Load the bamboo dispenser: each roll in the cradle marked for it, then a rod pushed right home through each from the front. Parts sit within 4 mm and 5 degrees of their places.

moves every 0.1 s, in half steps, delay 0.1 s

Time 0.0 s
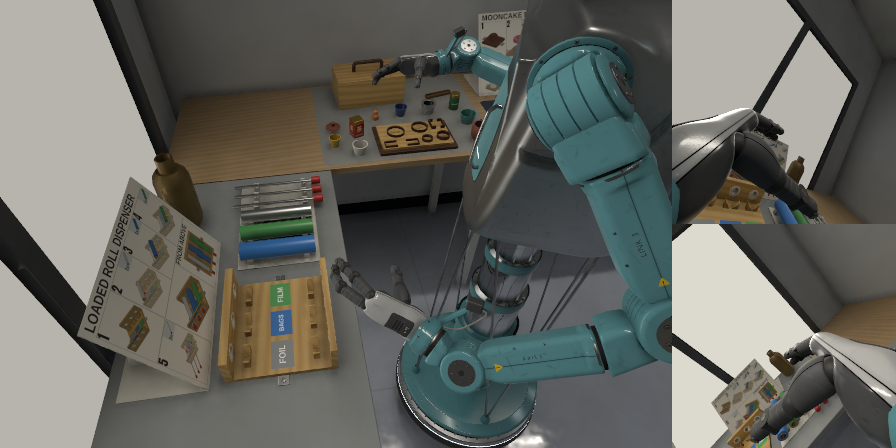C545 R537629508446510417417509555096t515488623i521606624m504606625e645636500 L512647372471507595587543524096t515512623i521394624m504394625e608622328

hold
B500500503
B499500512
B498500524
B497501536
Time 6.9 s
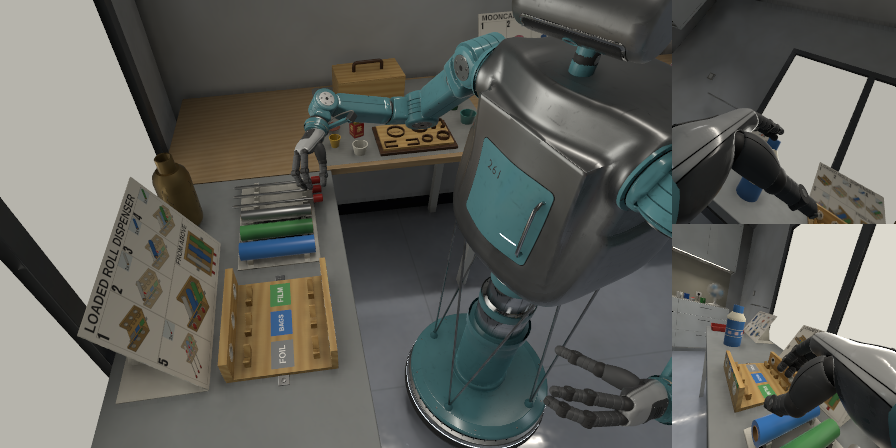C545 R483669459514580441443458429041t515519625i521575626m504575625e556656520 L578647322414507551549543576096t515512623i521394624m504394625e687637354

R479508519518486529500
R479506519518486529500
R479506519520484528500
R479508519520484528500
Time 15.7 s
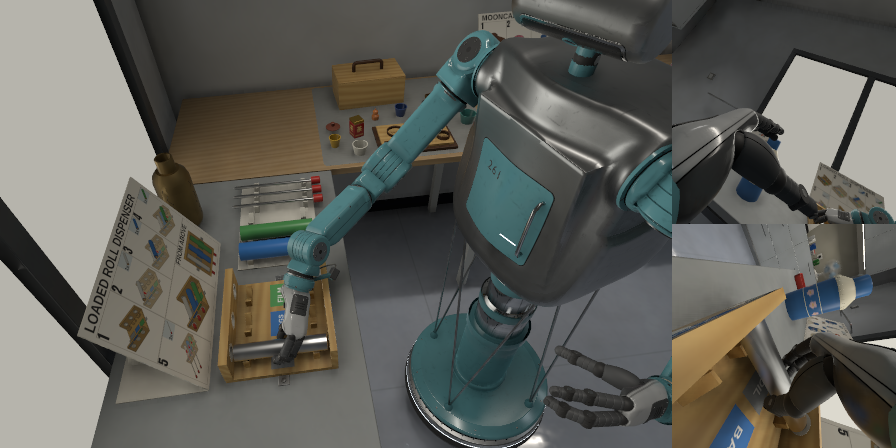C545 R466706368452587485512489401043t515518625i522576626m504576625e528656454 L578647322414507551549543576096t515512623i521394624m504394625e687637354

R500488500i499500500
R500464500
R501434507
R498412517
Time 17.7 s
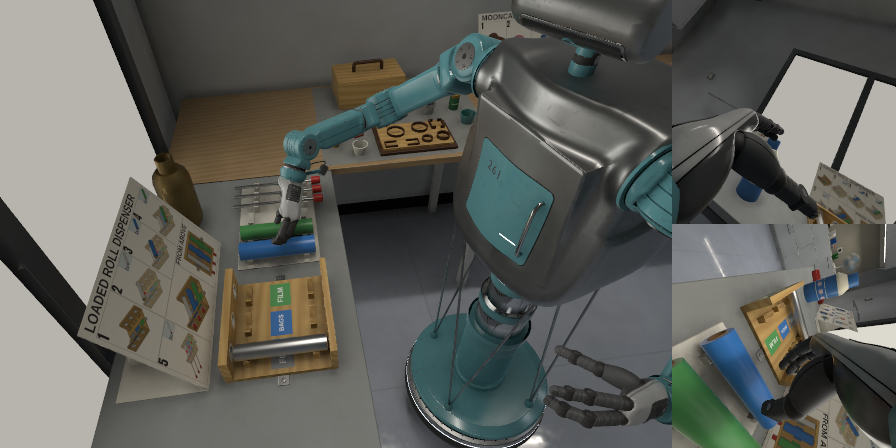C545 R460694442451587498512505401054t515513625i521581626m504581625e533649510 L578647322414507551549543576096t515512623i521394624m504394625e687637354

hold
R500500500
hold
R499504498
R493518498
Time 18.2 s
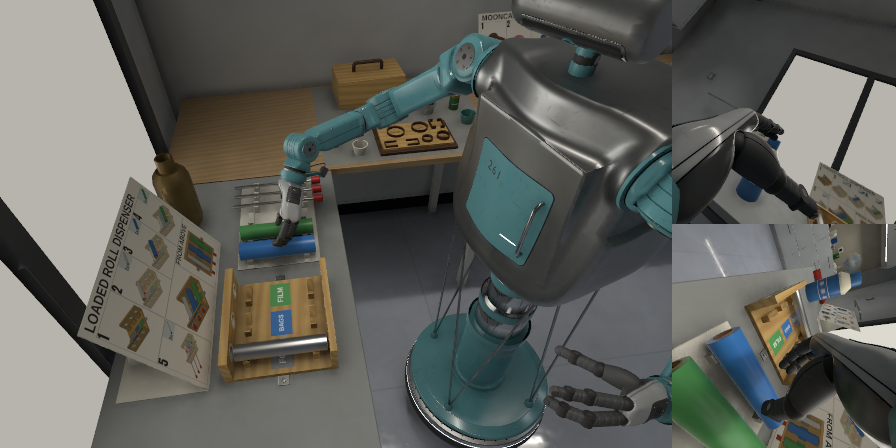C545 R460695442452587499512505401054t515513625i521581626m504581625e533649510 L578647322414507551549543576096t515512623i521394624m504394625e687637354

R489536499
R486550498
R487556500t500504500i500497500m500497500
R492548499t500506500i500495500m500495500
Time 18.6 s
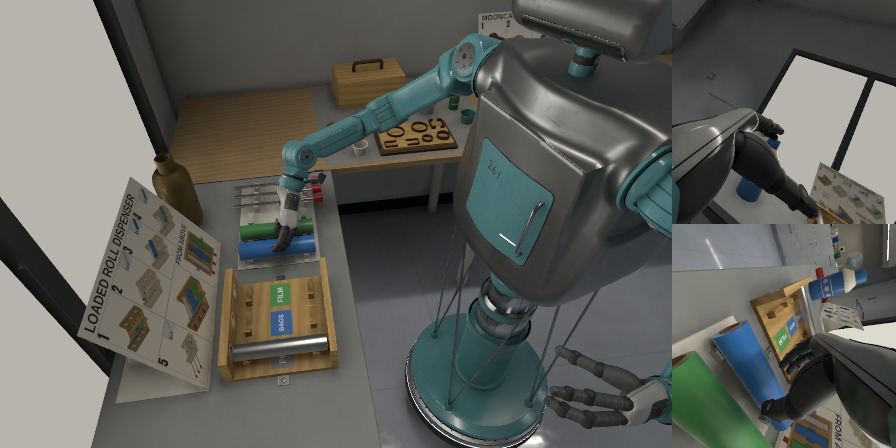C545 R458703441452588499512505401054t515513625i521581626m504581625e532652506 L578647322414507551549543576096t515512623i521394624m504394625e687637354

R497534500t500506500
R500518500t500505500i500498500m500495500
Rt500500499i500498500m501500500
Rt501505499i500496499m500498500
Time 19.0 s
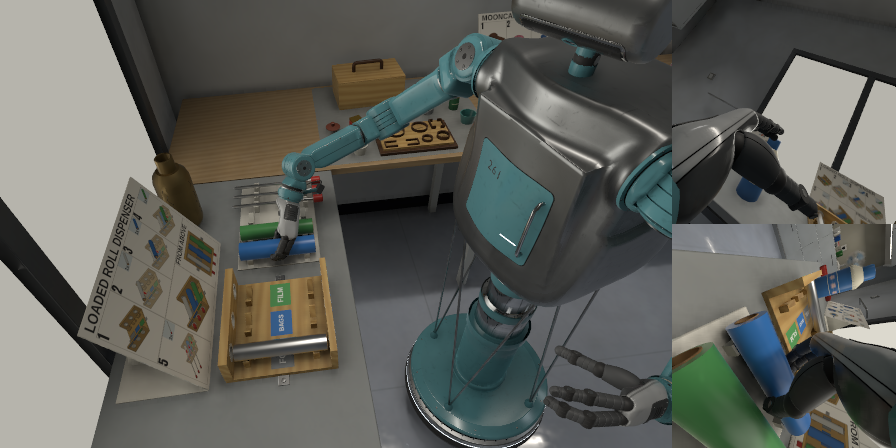C545 R457709441451587498512505401046t515517624i521577626m504577625e533654504 L578647322414507551549543576096t515512623i521394624m504394625e687637354

Rt501510498i500492498m500497499
Rt501514498i500491498m500495499
Rt501513498
Rm500495499
Ri500491499
hold
R500496500
R500492500
R498480501
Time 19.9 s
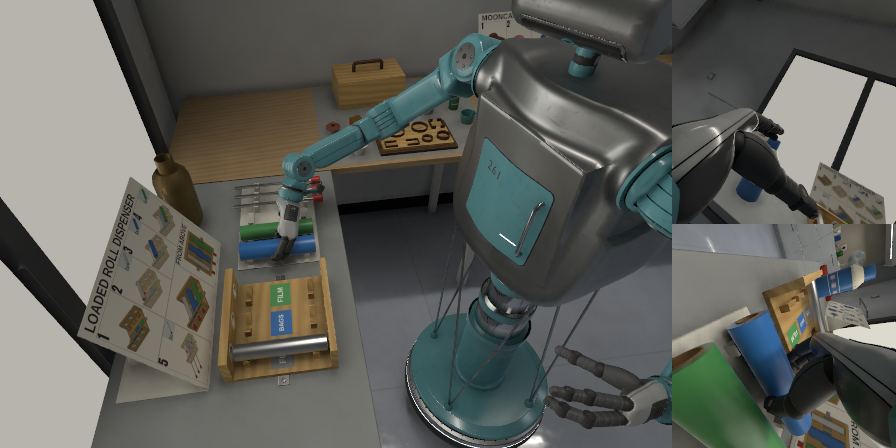C545 R457709441452588499512505401043t515518624i521576625m504577625e533653504 L578647322414507551549543576096t515512623i521394624m504394625e687637354

R500468500
R500448500
R500426497
R501416482
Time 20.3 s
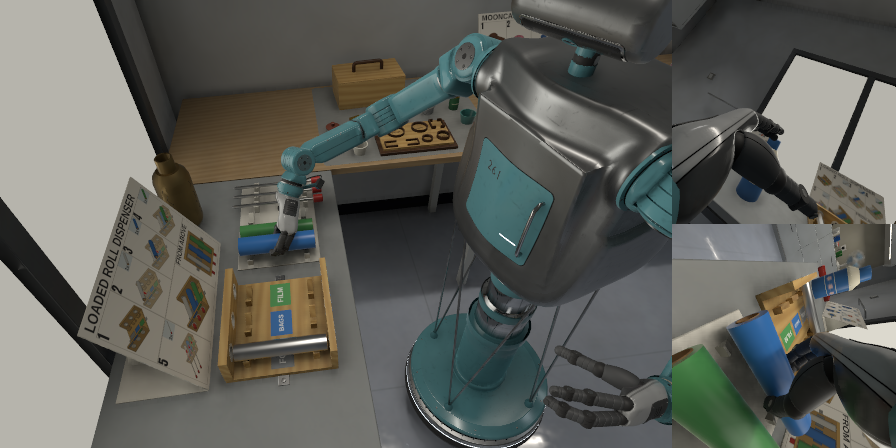C545 R457701441451587499512505401043t515518624i521576625m504577625e531650507 L578647322414507551549543576096t515512623i521394624m504394625e687637354

R505424455
R508446427
R510474407
R511494399
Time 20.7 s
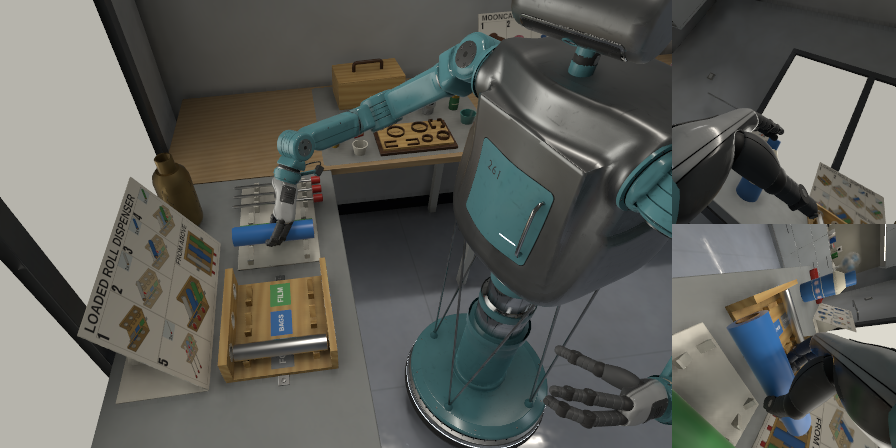C545 R458687431451587499512505401043t515518624i521575625m504577625e527650501 L578647322414507551549543576096t515512623i521394624m504394625e687637354

R512502396
R512502396
R513502395
R513502398
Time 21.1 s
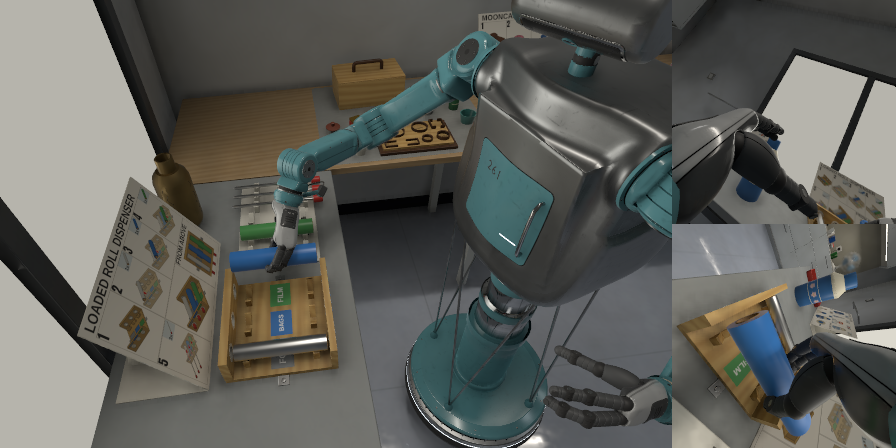C545 R461688409452588499512506401043t515518624i521575625m504577625e523653485 L578647322414507551549543576096t515512623i521394624m504394625e687637354

R512502403
R510500420
R507498441
R504500466
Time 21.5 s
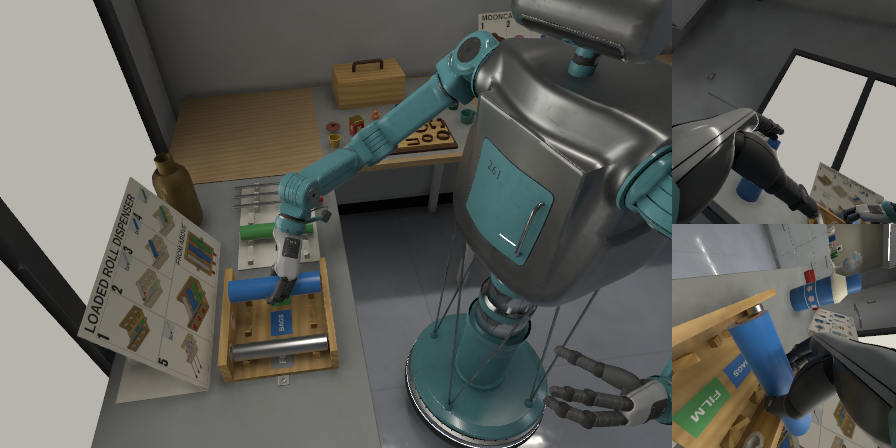C545 R463688391452588499512506401043t515518624i521575625m504577625e521652471 L578647322414507551549543576096t515512623i521394624m504394625e687637354

R502500486
hold
hold
hold
R500498500
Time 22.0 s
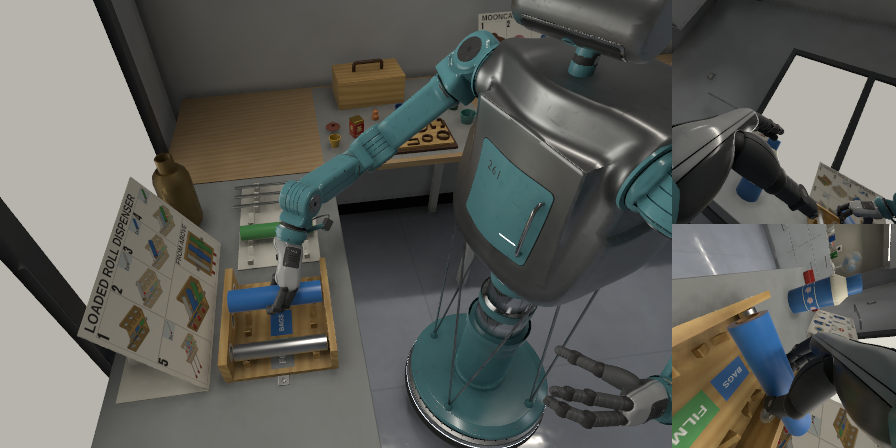C545 R463688387452587499512505401043t515518624i521575625m504577625e521652470 L578647322414507551549543576096t515512623i521394624m504394625e687637354

R500508500
R503526500
R503546500
R501558502
R500558500
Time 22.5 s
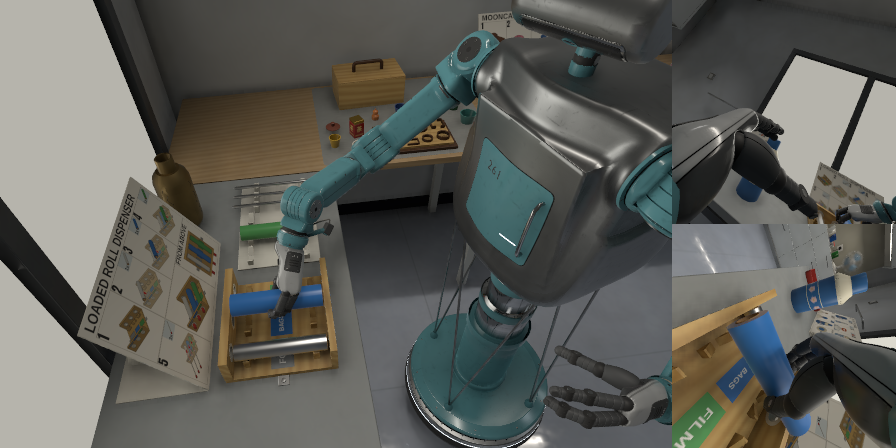C545 R464695387452587499512505401043t515518624i521575625m504577625e523654469 L578647322414507551549543576096t515512623i521394624m504394625e687637354

R500550500
R500538500
R501530502
R501520502t500506499i500496499m500497499
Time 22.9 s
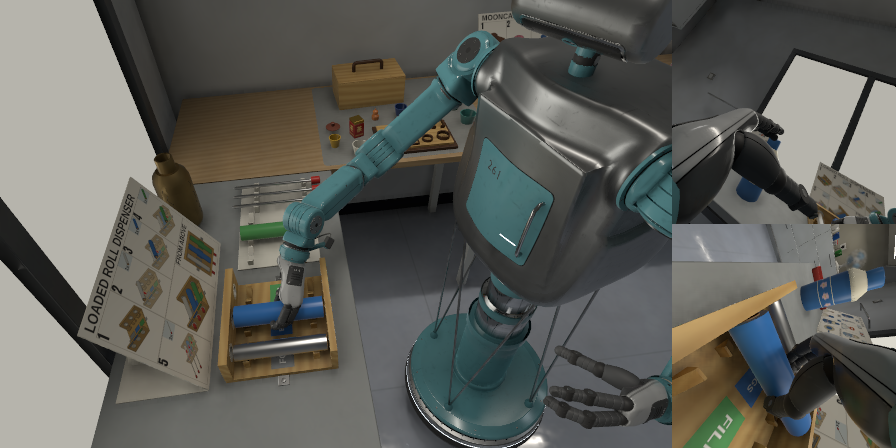C545 R463705388452587499512505401043t515518624i521575625m504577625e525656468 L578647322414507551549543576096t515512623i521394624m504394625e687637354

Rt500501500i500499500m500499500
R502502499t500499500i500501500m500501500
Rt500498500i500502500m500502500
R500500500t500498500i500502500m500503500
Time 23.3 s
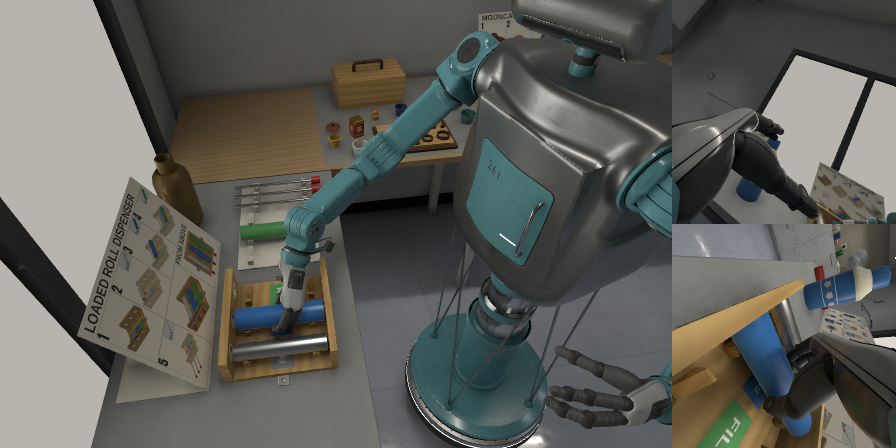C545 R464707387451587499512505401046t515517624i521577625m504578625e525656467 L578647322414507551549543576096t515512623i521394624m504394625e687637354

Rt500497500i500503500m500503500
Rt500496500i500503500m500503500
Ri500503500
R500496500i500502500
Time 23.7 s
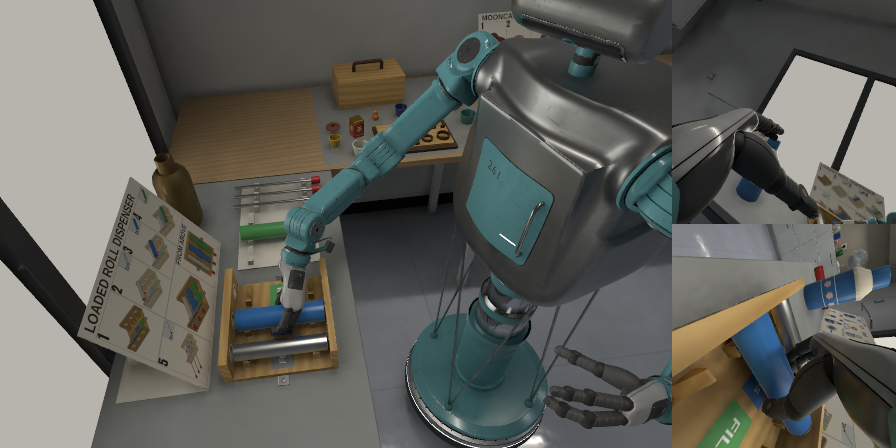C545 R464707388452587499512505401053t515513624i521580625m504581625e525656467 L578647322414507551549543576096t515512623i521394624m504394625e687637354

R500476500
R500452503
R499424508
R497412522t500503500i500497500m500497500
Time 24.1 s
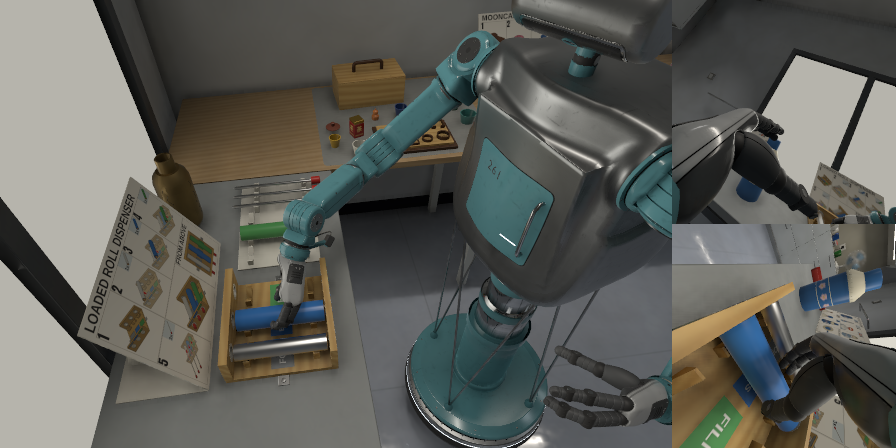C545 R464698388451587499512505401054t515512624i521581625m504582625e524655470 L578647322414507551549543576096t515512623i521394624m504394625e687637354

R495428555t500504500i500498500m500499500
R494460589497500500500t500509500i500495500m500498500
R494486607t500501500i500499500e517502589
R493496613497500500500t500505500i500496500m500497500
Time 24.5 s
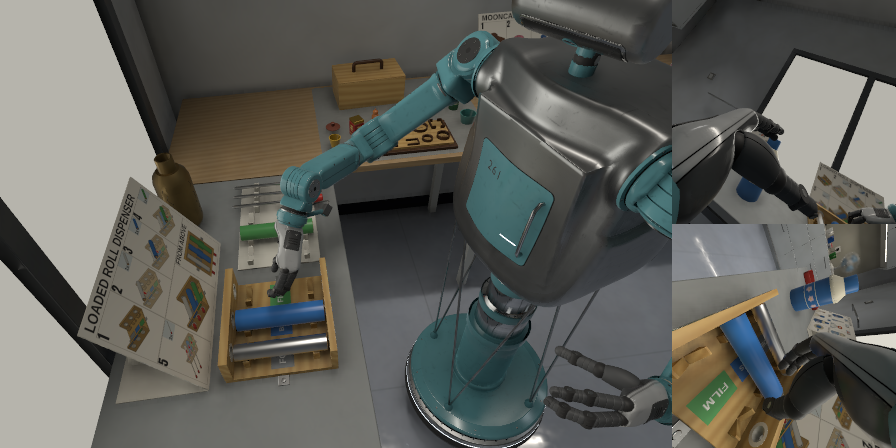C545 R462687404451587497512504401046t515518624i521578625m504580625e523653484 L578647322414507551549543576096t515512623i521394624m504394625e687637354

R493500613t500497500i500501500m500499500
R490500613499500498500
R490502613
R493502613497502500500
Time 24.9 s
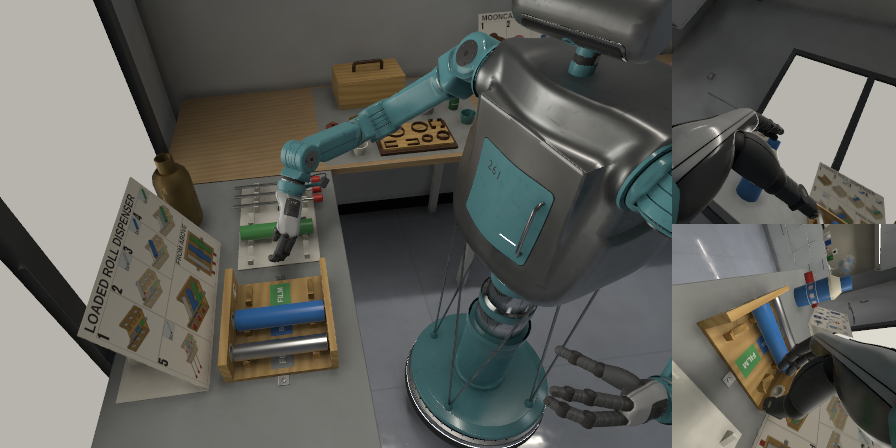C545 R461687428452587496512503401048t515516624i521578625m504578625e528650503 L578647322414507551549543576096t515512623i521394624m504394625e687637354

R493502613497502500500
R492502611
R491512604499500498500
R494524592
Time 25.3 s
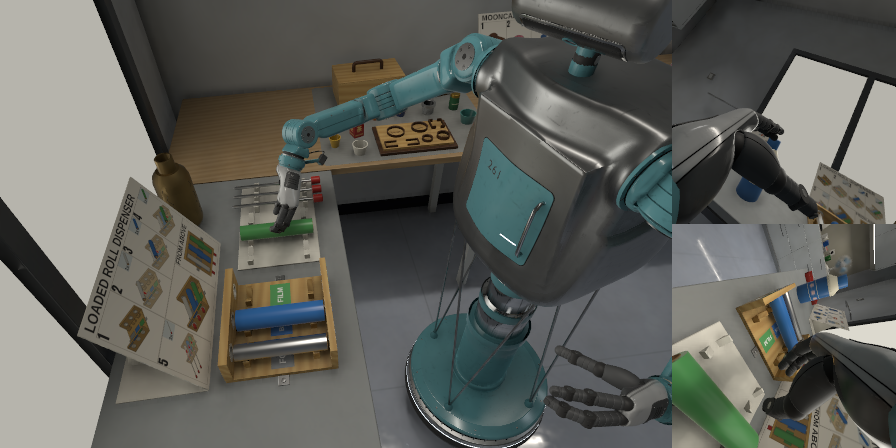C545 R459688451452587495512501401048t515516624i521578625m504579625e534644517 L578647322414507551549543576096t515512623i521394624m504394625e687637354

R496534559499500498500
R497538528
R498526507500500500500
R501512502
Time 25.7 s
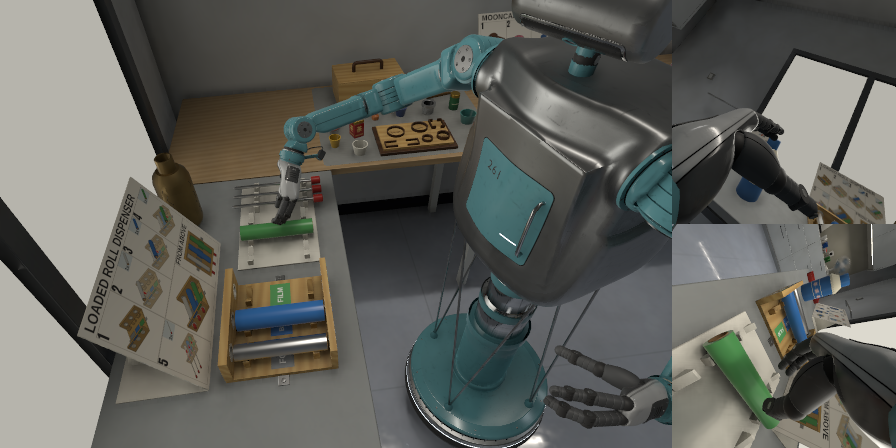C545 R458694459452588494512500401048t515516624i521578625m504579625e537645519 L578647322414507551549543576096t515512623i521394624m504394625e687637354

R502502499
hold
hold
R494518499
R486538498
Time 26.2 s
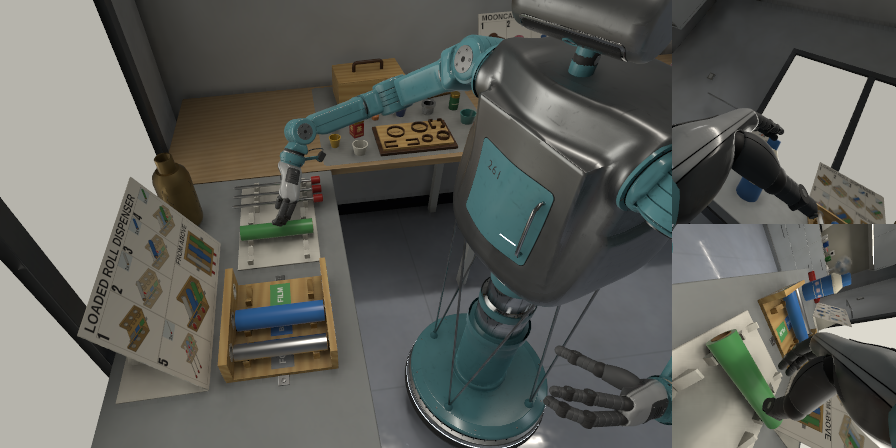C545 R458695459452588494512500401048t515516624i521578625m504579625e537645519 L578647322414507551549543576096t515512623i521394624m504394625e687637354

R483552498
R486554498t500503500i500497500m500498500
R493546501t500505500i500495500m500495500
R497534500i500495500
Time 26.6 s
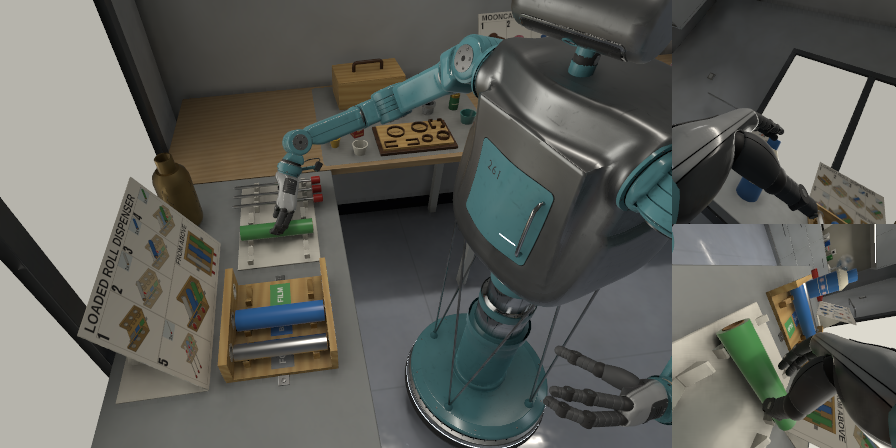C545 R455705458452588494512500401046t515517624i521577625m504578625e536650513 L578647322414507551549543576096t515512623i521394624m504394625e687637354

R500518500t500504500i500495500m500495500
Rt500504500i499500500m500495500
Rt500501500i500498500m500499500
Rt500506499i500495499m500499499
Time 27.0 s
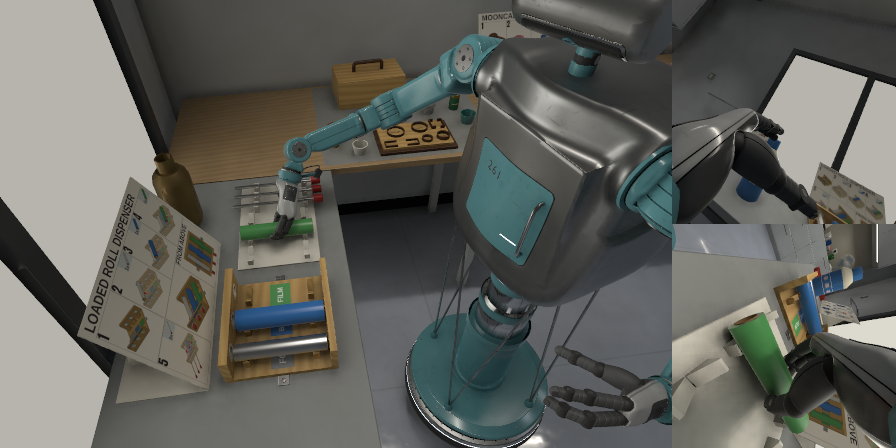C545 R455709458452588494512500401039t515520624i521574626m504574625e536651512 L578647322414507551549543576096t515512623i521394624m504394625e687637354

Rt501511498i500491498m500497499
Rt501512498m500496499
Rt501512498i500491498m501494499
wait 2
R500494500
R498486501m500495499
R498468501
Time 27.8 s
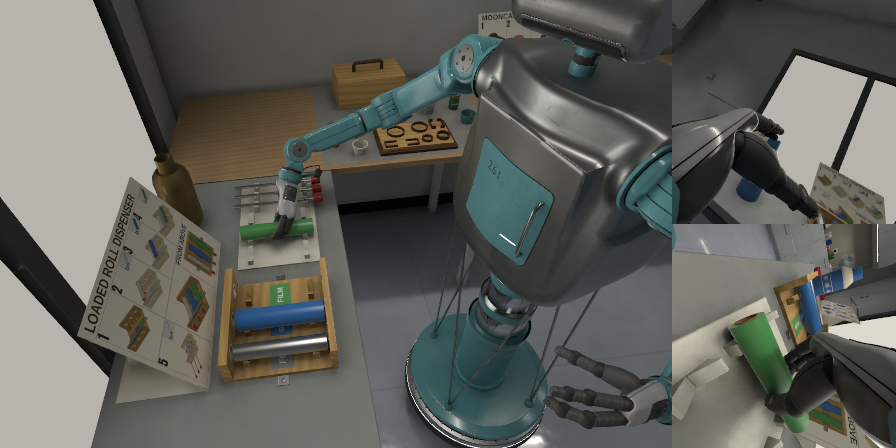C545 R455708458452588494512500401037t515521624i522573625m505573625e536650512 L578647322414507551549543576096t515512623i521394624m504394625e687637354

R499450498
R501426494
R502410483
R505422452
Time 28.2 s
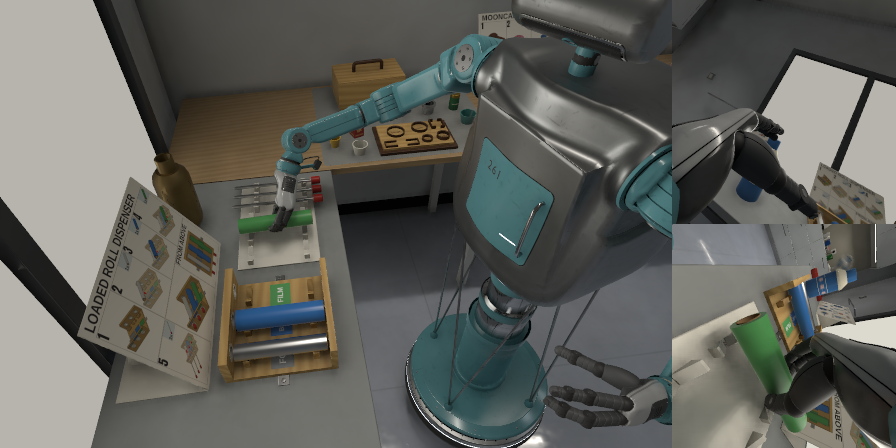C545 R455696458452588495512500401037t515521624i522573625m504573625e535645517 L578647322414507551549543576096t515512623i521394624m504394625e687637354

R509448418
R512476396
R513492388
R513502385
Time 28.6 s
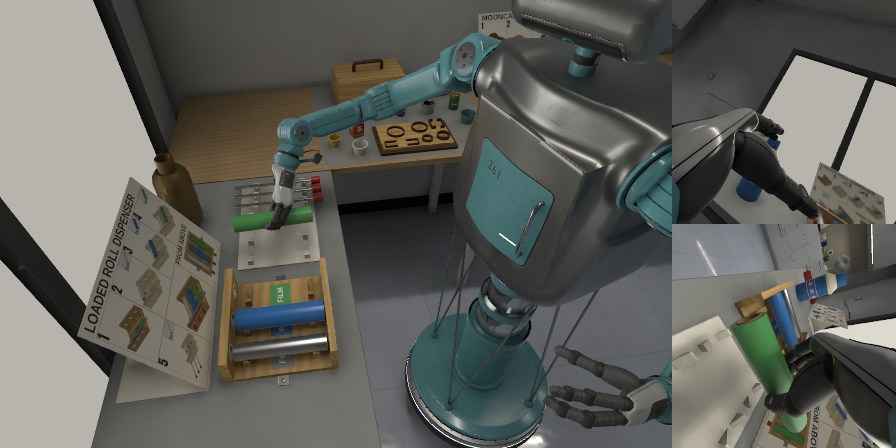C545 R457687441452588495512500401037t515521624i522573625m504573625e530647509 L578647322414507551549543576096t515512623i521394624m504394625e687637354

R511502386
R512502390
R511502399
R510502420
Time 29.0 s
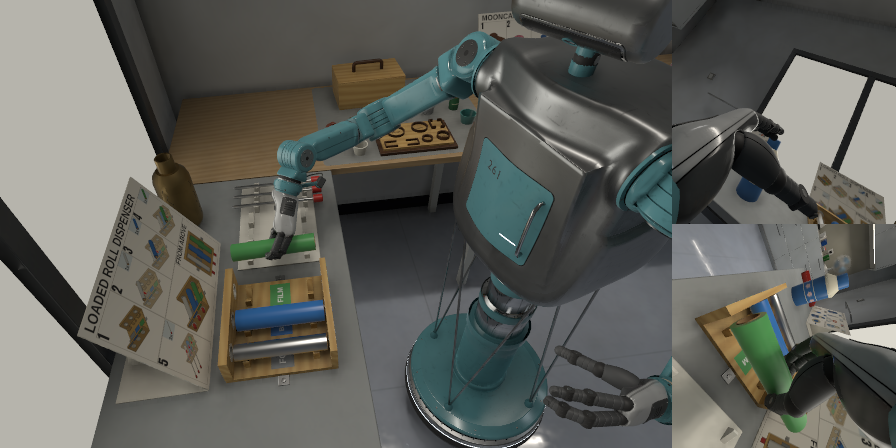C545 R460688417452588495512500401037t515521624i522573625m504573625e525652493 L578647322414507551549543576096t515512623i521394624m504394625e687637354

R508500445
R503498472
hold
R500500500
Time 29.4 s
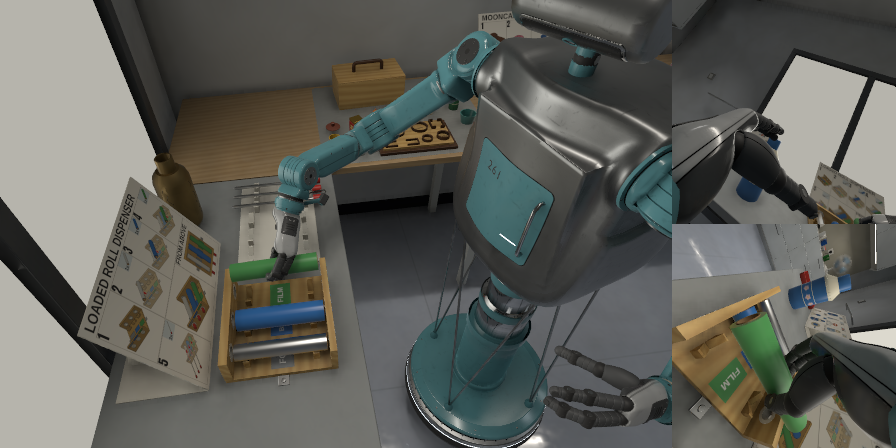C545 R461688407452588495512500401037t515521624i522573625m504573625e524653487 L578647322414507551549543576096t515512623i521394624m504394625e687637354

hold
hold
R501518502498500504500
R503538500498500507500
R503556500499500506500
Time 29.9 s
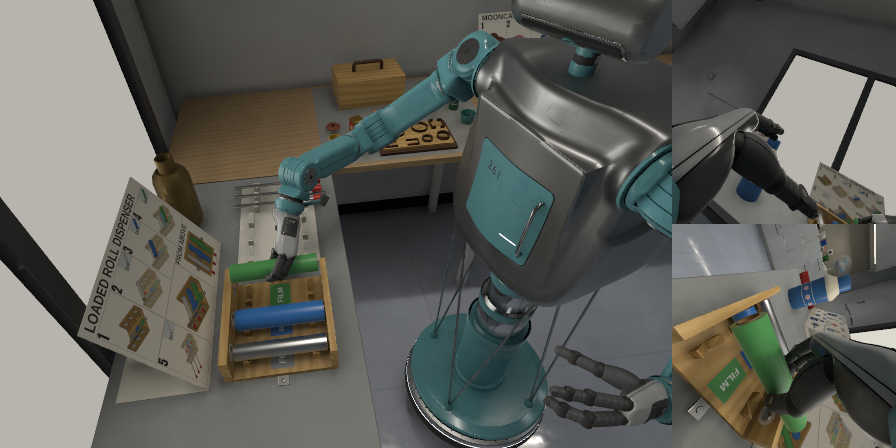C545 R461690408451587494512500401037t515521624i522573625m504573625e526654488 L578647322414507551549543576096t515512623i521394624m504394625e687637354

R502560499
R500556500
R500544500
R501534502
